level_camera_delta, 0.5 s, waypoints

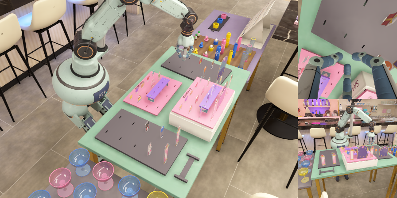R 212 903 1298, -1 100 0, 83 1 -55, 24, tips 0 -20 147, 17 10 147, -17 10 147. Base. Camera 1019, 1 69 72, 100 -1 0

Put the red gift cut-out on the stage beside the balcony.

R627531577500504498501t500500500i500500500m500500499 B500500500
